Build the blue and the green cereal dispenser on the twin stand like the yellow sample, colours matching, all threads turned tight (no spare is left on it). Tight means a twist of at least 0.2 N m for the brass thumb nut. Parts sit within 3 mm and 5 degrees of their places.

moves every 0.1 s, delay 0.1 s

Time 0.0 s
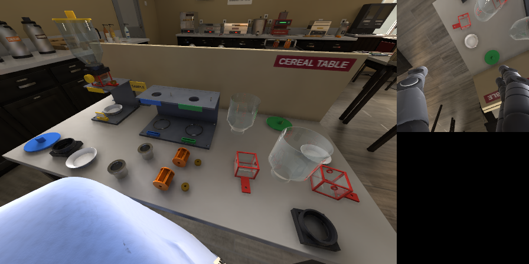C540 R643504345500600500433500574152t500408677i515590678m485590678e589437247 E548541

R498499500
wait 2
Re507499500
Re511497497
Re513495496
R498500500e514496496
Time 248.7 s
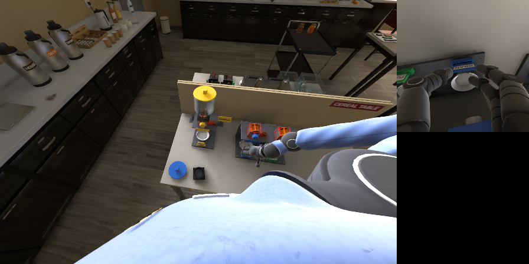C555 R586715348495594535407483533042t500466677i515538679m485524677e681566306 E485556

R500503498
R500502500t500508498i500487497m500501500
R501501500
R502500499500501499500
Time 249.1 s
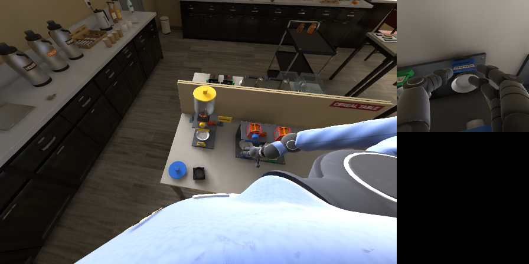C555 R586716348495594535407483532042t500466677i515538679m485524677e682567306 E485556

R499500499499502496500i500485497
R496500500499503493500t500509498i500484497m500499500
R496501502498502494500
R498501503498501496500t500510498
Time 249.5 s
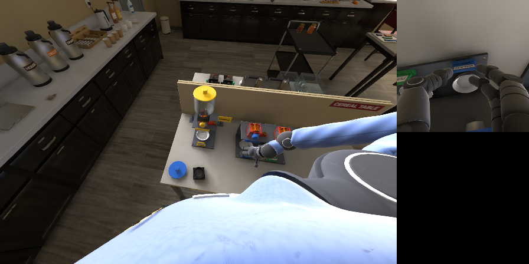C555 R586717349501594534407489535042t500466677i515538679m485524677e680569310 E485556

R499501504496500499500t500509498i500485497
R500501506494500500500
R500501506495500500500t500508498i500486497m500501500
R500501506
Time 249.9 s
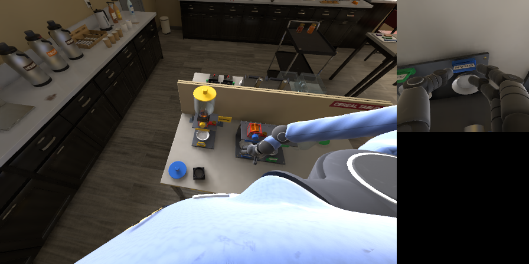C555 R586718351502596528407492536042t500467677i515538679m485524677e677570315 E485556

R499501504
R499501502
R499501500i500484497
hold
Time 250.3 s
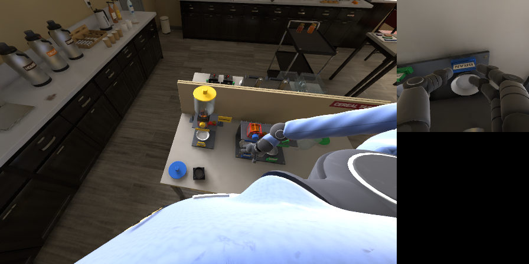C555 R586719352502596527407492536042t500466677i515538679m485524677e676571317 E485556

hold
Rt500507498i500487497
R500498500t500503499i500495499
Rt500499500i500501500m500501500
R499497499t500498500i500502500m500502500
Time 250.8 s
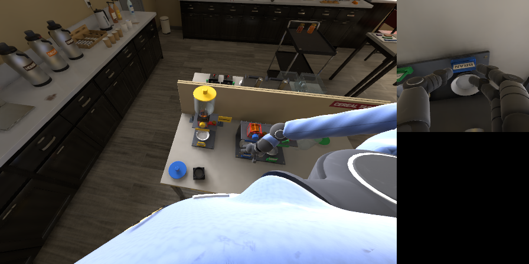C555 R586719353503596527407492536043t500466676i515538679m485524677e676571317 E485556

R498490496t500497500i500503500m500504500
R496484494t500496500i500504500m500505500
R485486492499499500500t500489500i500510500m500517501
R472492491497498500500t500482500i500517499m500524501e487505525
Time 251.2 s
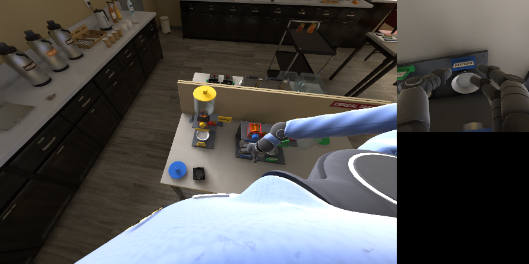C555 R586716351502596527407492536050t500463677i515541679m485528677e677570315 E485556

R459498489495497500500t500478500i500521499m500529501e474512543
R449502486494496499500i500514499
R445505485493495499500i500505500
R445507486493495499500
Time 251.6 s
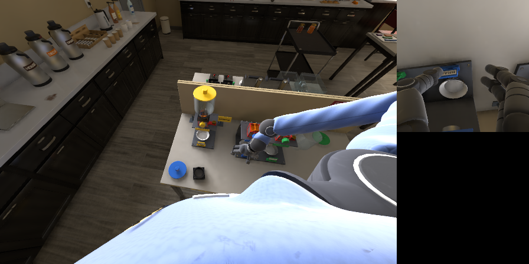C555 R570715347501598521406494532095t500441677i515561678m485556678e666575332 E485556

R444509487492494499500e445522557
R445509488492494499500i500499500e442521552
R445505487492494499500e443517547
R445499483492495500500e442515540
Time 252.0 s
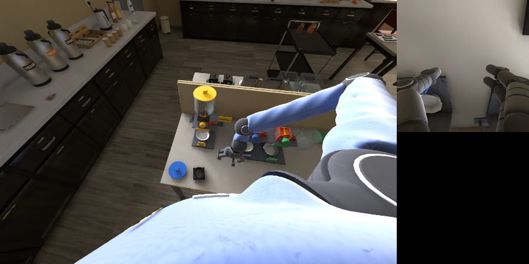C555 R548719341500599511403498525100t500438677i515561678m485560678e643585356 E485556

R447493480493496500500e443512535
R448490477495496499500e442512533
R449489476497497500500e439511529
R449490475e436511526
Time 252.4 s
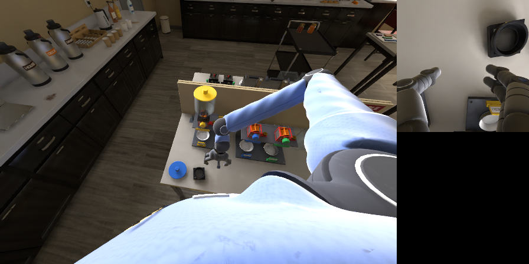C555 R526717333500600502402500518100t500438677i515561678m485560678e617592373 E485556

R451494475499500500500
R455498477
R468505483e452506511
R481510489e467495510
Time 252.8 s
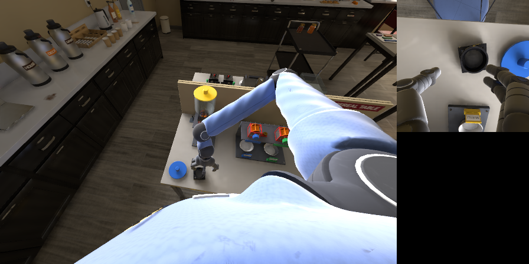C555 R506715324500600500402500518100t500438677i515561678m485560678e590598383 E485556

R492507495e486494505
hold
hold
R500499499
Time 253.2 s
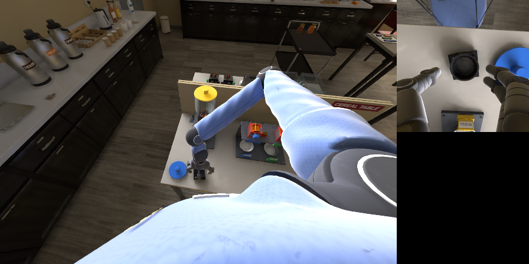C555 R501718321500600500402500517100t500438677i515561678m485560678e579596385 E485556

R499501499t500504500i500496500m500496500
R498508499t500512500i500488500m500488500
R497515498i500488500m500488500
R498517498i500488500m500488500
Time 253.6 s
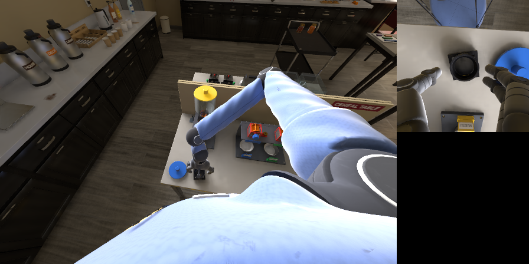C555 R501720321500600500402500517086t500445677i515554678m485553678e580599385 E485556

R499514499t500506500i500488500m500488500
R500508499t500510500i500489500m500490500
Rt500510500i500495500m500495500
R500501499t500507499i500496499m500495500
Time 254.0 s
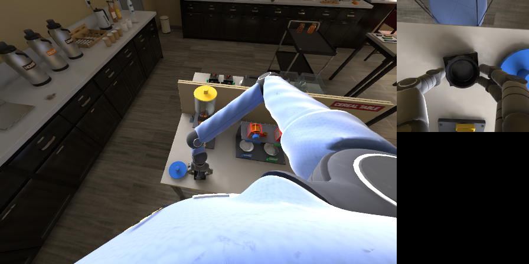C555 R500725321500600500402500517070t500451677i515544678m485543678e580602383 E485556

Rt500515497i500489498m500488498
Rt500522496i500482497m500482497
Rt500522496i500483497
Rt500523495i500481496m500481497
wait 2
R502492502
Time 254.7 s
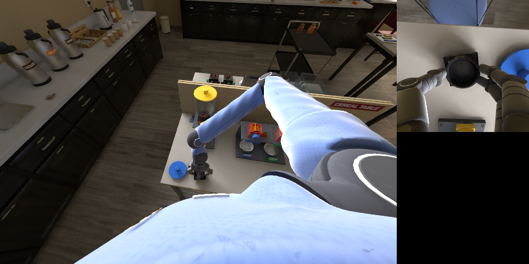C555 R500725321500600500402500517067t500453676i515543678m485543678e581602383 E485556

R505483506e510483504
R515477517e526473503
R525475526e544467499
R531473533500501500500
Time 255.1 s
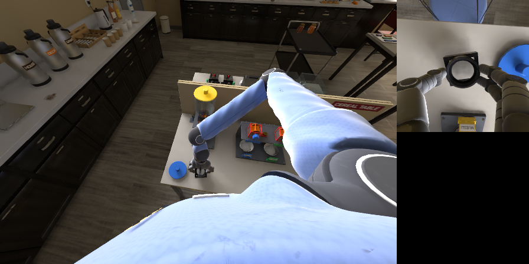C555 R504720325500600500402500517067t500453676i515543678m485542678e585596384 E485556

R532472537500502500500
R532471537500503499500
R529469537500503499500e550464486
R527467536500503500500e547464483
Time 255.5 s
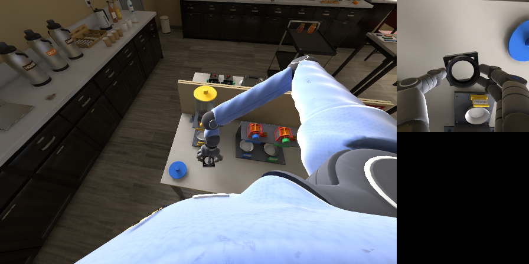C555 R517709340500600500402500520067t500453676i515543678m485542678e607581380 E485556

R527466535500504500500e545465481
R527464533500504499500e542467481
R527461532500503499500e539469479
R528460530500503499500e538470477
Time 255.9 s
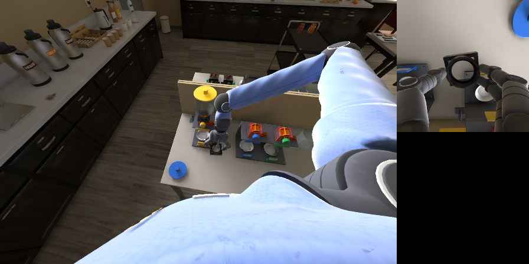C555 R530693357500600500403500525067t500453676i515543678m485542678e630563371 E485556

R530460527500504499500e539473474
R532461524500504499500
R536462521500504499500
R540464516500503500500e540482462
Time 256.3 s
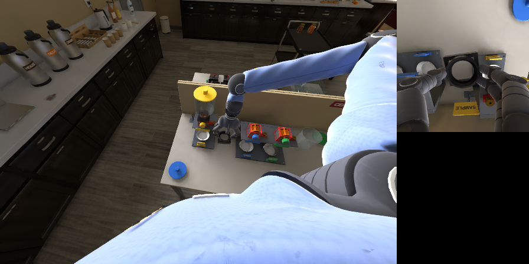C555 R542679367500600500405500530067t500453676i515543678m485542678e642555362 E485556

R543465512501503500500e541483458
R545468509501503499500
R547471507500503499500
R550476505500503499500
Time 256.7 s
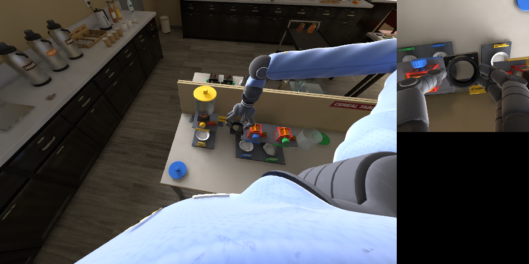C555 R560664373499600501406499534067t500453676i515543678m485542678e659548345 E485556

R551481503
R549490501500501499500
R543500500
R528510499
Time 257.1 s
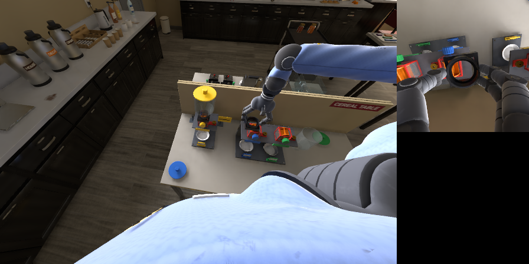C555 R581656376499600501407499537067t500453676i515543678m485542678e673549325 E485556

R514514499
R504510499
hold
hold
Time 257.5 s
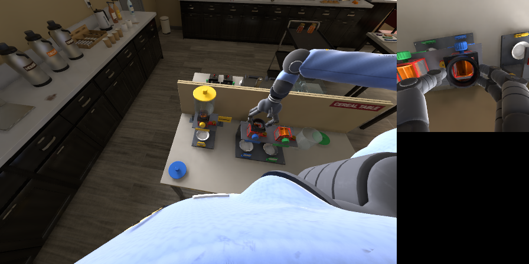C555 R590662376500600500407500537067t500453676i515543678m485542678e676552318 E485556

hold
hold
R498503499
R497507499
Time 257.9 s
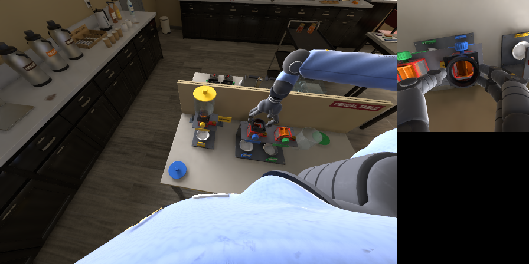C555 R590661376500600500407500537067t500453676i515543678m485542678e677552318 E485556

R498506499
R499502500
R499500500
R498500499
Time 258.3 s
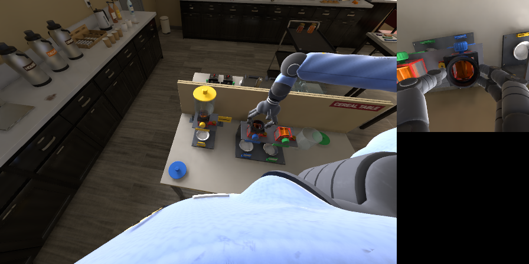C555 R589664376500600500407500537067t500453676i515543678m485542678e676552319 E485556

hold
R498499498
hold
R499500497
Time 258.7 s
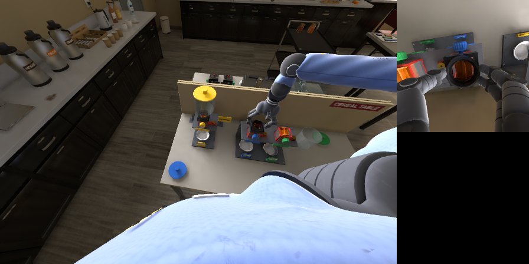C555 R589665376500600500407500537067t500453676i515543678m485542678e676552320 E485556

R500502498
R500503499
hold
hold
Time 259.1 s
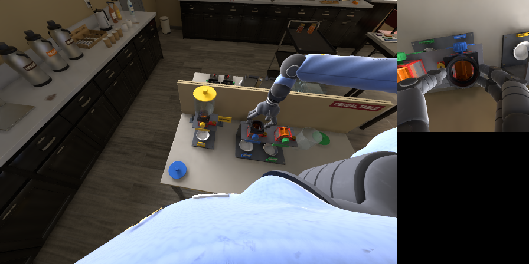C555 R589665376499600501407499537067t500453676i515543678m485542678e676553319 E485556

R500497500499500500500
R500492500
R499488499
R499486498
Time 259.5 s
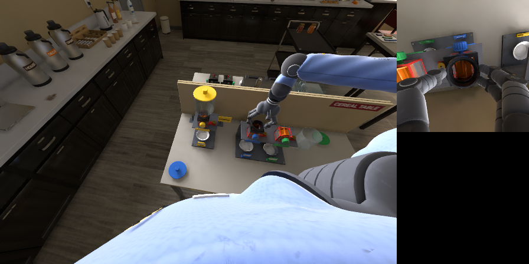C555 R589664376499600500407499537067t500453676i515543678m485542678e676553319 E485556

R499490498
hold
R499498499
hold
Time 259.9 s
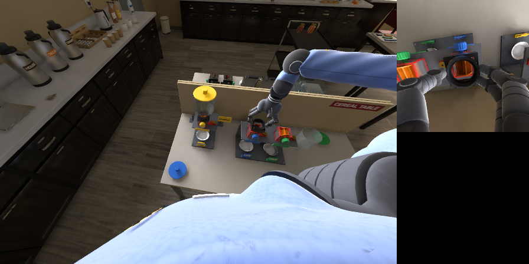C555 R589661376499600500407499537067t500453676i515543678m485542678e677552318 E485556

hold
hold
R499501498
R499504498500500501500
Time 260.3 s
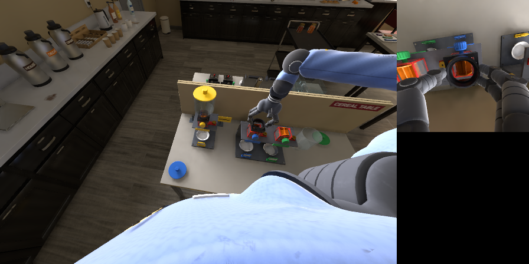C555 R589661376499600500407499537067t500453676i515543678m485542678e676552318 E485556

R499505499e501499496
R499505499
R499503499501500500500
R500502498
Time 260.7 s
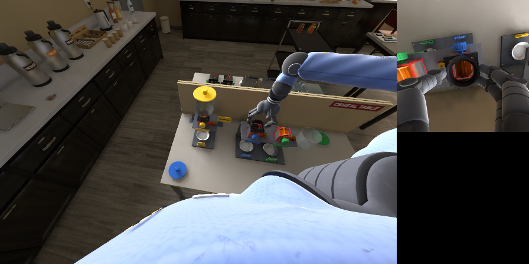C555 R589664376498600500407498537067t500453676i515543678m485542678e676552319 E485556

R499500499
hold
R498499499
R498499499
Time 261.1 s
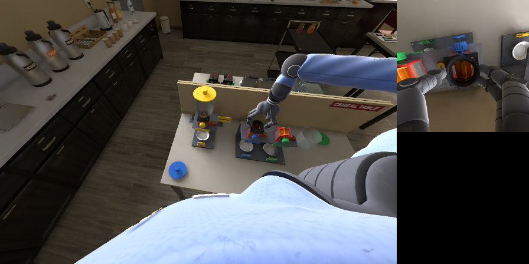C555 R589665376498600500407498537067t500453676i515543678m485542678e676553318 E485556

R498499498
R499499497
R500502498
R500503499
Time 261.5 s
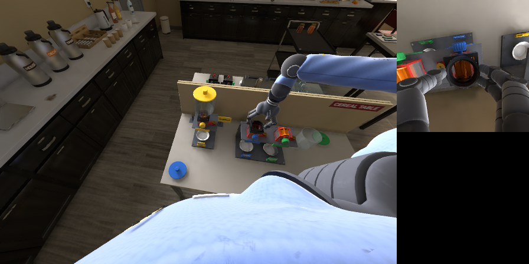C555 R589666376498600501407498537067t500453676i515543678m485542678e676553318 E485556

R500502499
hold
hold
R500497500499500500500
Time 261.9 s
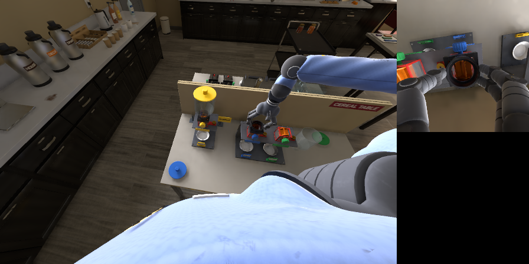C555 R589666376498600501407498537067t500453676i515543678m485542678e677553319 E485556

R500492500498500500500
R499488499
R498486499
R498490498
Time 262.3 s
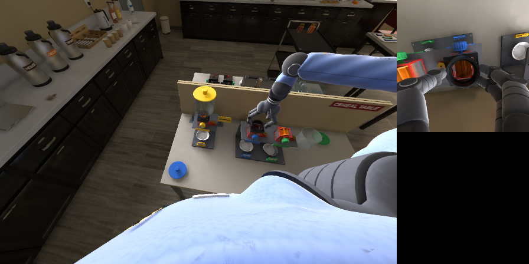C555 R589664376498600500407498537067t500453676i515543678m485542678e676552318 E485556

R499495498
hold
hold
hold
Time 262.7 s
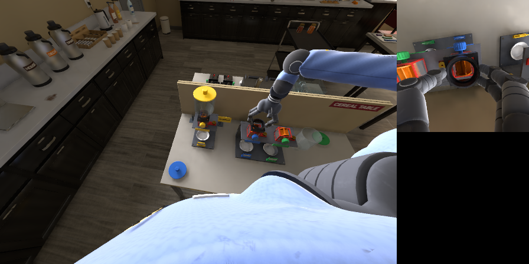C555 R589662376498600499407499537067t500453676i515543678m485542678e677552318 E485556

R499501499
R499504498
R499506498501500500500
R499505499
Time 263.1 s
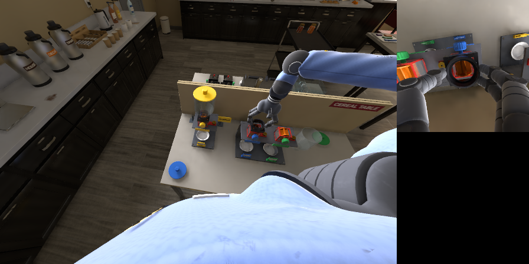C555 R589663376498600499407499537067t500453676i515543678m485542678e676552318 E485556

R500503499
R500501499
R499500499
hold
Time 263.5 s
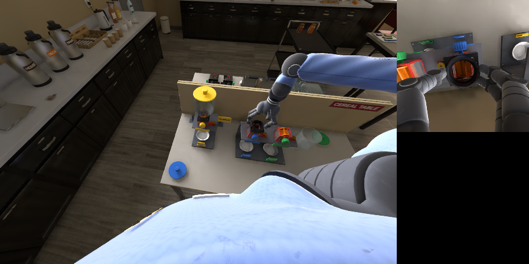C555 R589665376498600500407498537067t500453676i515543678m485542678e676553318 E485556

R498499499
R498499498
R498500497
R499500497
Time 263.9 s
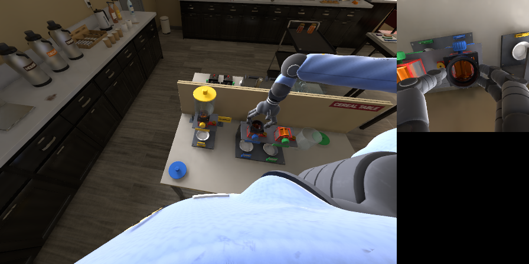C555 R589665376498600500407498537067t500453676i515543678m485542678e676553319 E485556

R500501498
R500503499
R500503500
hold
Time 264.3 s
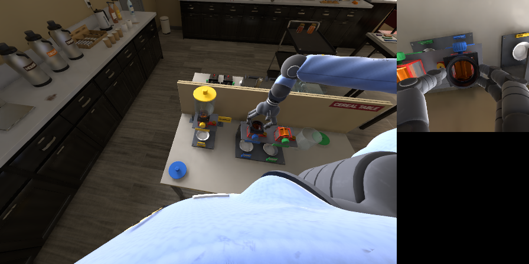C555 R589666376498600501407498536067t500453676i515543678m485542677e677553319 E485556

R500503500500501499500
hold
hold
R499497498t500517497i500486498m500486498
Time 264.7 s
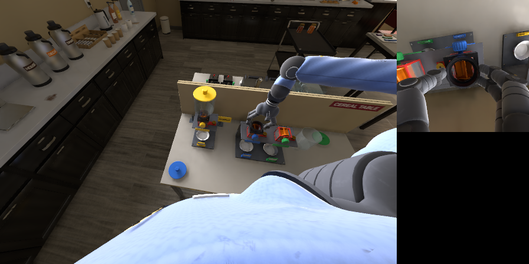C555 R589667376499600501407499537067t500453676i515543678m485542678e676553319 E485556

R499496498t500506500i500495500m500495500
Rt500499500i500501500m500501500
R499496499t500498500i500502500m500502500
R499489499t500497500i500503500m500503500
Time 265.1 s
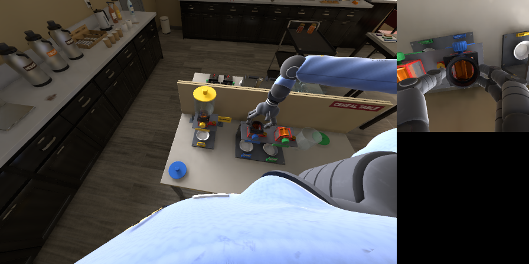C555 R589667376499600501407499537069t500452677i515544678m485543678e676553319 E485556

R500480498t500496500i500504500m500504500
R503473495t500496500i500505500m500506500
R507473491500499500500t500498500
R517482483m500503500
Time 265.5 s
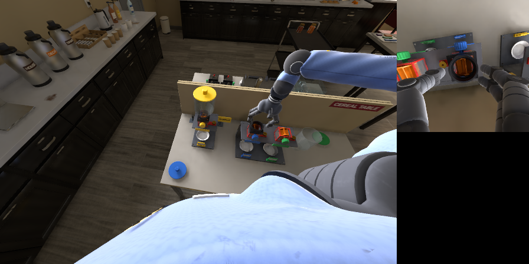C555 R590658375499600501407498537079t500447677i515549678m485549678e679552314 E485556

R525494476499499500500t500501500
R523501476
R516503481500499499500
R512502485500499499500
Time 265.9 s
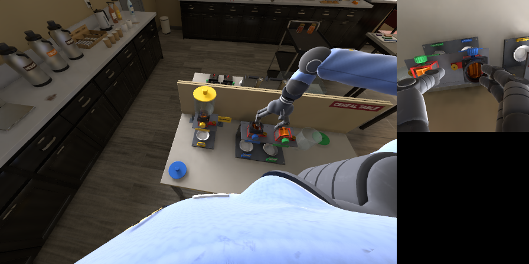C555 R598656368498600501407498536080t500448677i515550678m485550678e683554303 E485556

R512502485
R512502484
R516501481500499500500
R520499477
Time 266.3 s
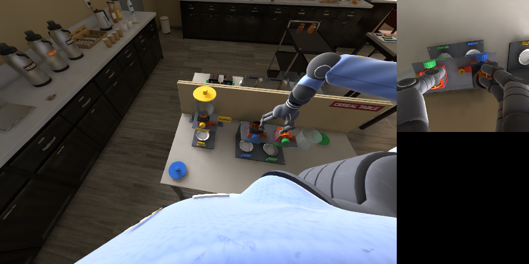C555 R604658361499600501406499535080t500448677i515550678m485550678e686555294 E485556

R518495481500499499500
R510491492
R504488502
R503488505
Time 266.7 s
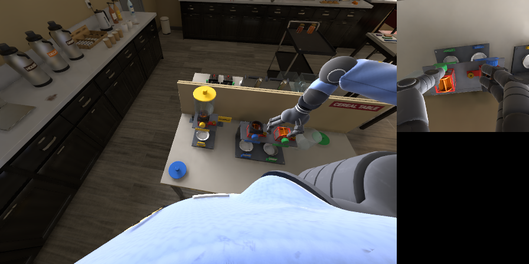C555 R611656356499600501406499534080t500448677i515550678m485550678e688556284 E485556

R503487503499499500500
R504486502
R504487501
R502492501
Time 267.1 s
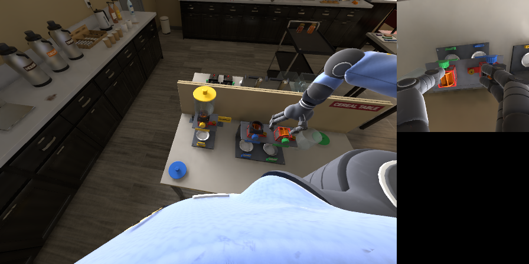C555 R613651357499600500405499533080t500448677i515550678m485550678e689552283 E485556

R500496500e499490498
hold
hold
hold
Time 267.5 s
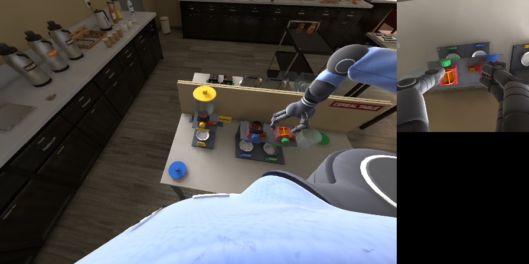C555 R614649358499600500406499533080t500448677i515550678m485550678e689549283 E485556

hold
B499499498
B495495490
B488487476
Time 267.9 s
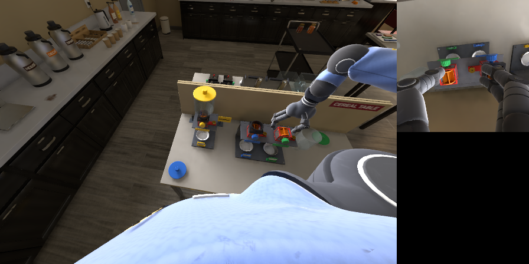C555 R614649358499600500406499533080t500448677i515550678m485550678e689549283 E485556

B480480460
B473474448
B468469439
B465466432
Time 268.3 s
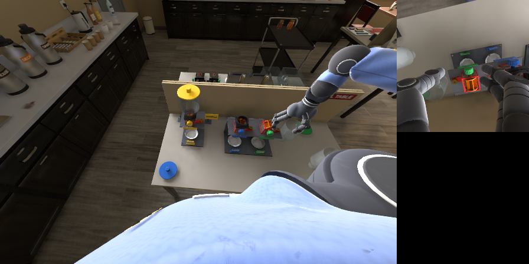C555 R615649356499600500406500533080t500448677i515550678m485550678e690548280 E485556

B464466430
B465466432
B468469438
B473474448
